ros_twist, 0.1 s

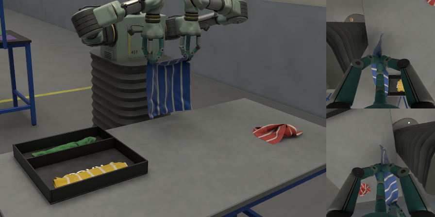R 374 -124 310, 0 1 -100, -72 70 1, 2, tips 0 -7 146, 7 6 146, -9 5 147. L 371 70 310, -1 0 -100, 87 48 -1, 1, tips 0 7 146, 7 -7 146, -7 -6 147. Base. Camera 1636 -984 655, -76 56 -34, 58 81 4

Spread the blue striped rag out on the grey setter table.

right_twist: {linear: {x: -0.014, y: 0.003, z: -0.019}, angular: {x: 0.00, y: 0.00, z: 0.00}}
right_gripper: {position: 0.030}
right_thumb: {thumb_x: 0.000, thumb_y: 0.000, thumb_z: 0.000}
right_index: {index_x: 0.000, index_y: 0.000, index_z: 0.000}
right_middle: {middle_x: 0.000, middle_y: 0.000, middle_z: 0.000}
left_twist: {linear: {x: -0.014, y: -0.006, z: -0.003}, angular: {x: 0.00, y: 0.00, z: 0.00}}
left_gripper: {position: 0.030}
left_thumb: {thumb_x: 0.000, thumb_y: 0.000, thumb_z: 0.000}
left_index: {index_x: 0.000, index_y: 0.000, index_z: 0.000}
left_middle: {middle_x: 0.000, middle_y: 0.000, middle_z: 0.000}
cmd_vel: {linear: {x: 0.000, y: 0.000}, angular: {z: 0.00}}
